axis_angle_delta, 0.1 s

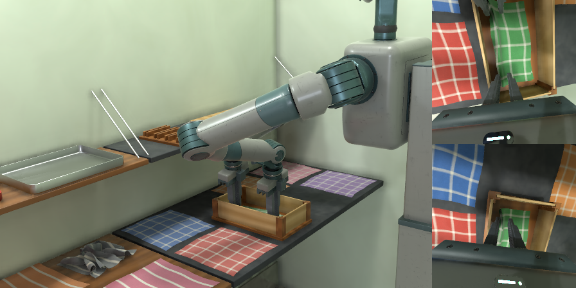R 585 52 64, 11 -17 -98, -1 -99 17, 23. L 412 52 64, 11 -17 -98, 0 -98 18, 20. Base. Camera -551 1476 816, 63 -73 -27, -77 -64 -4

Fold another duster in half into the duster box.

right position: -0.4 0.2 3.5; rotation: 0.84 0.54 -0.01 0.7
left position: -0.4 0.3 3.5; rotation: 1.00 -0.07 0.00 0.8; gripper: 2.5
base: 0.0 0.0 0.0
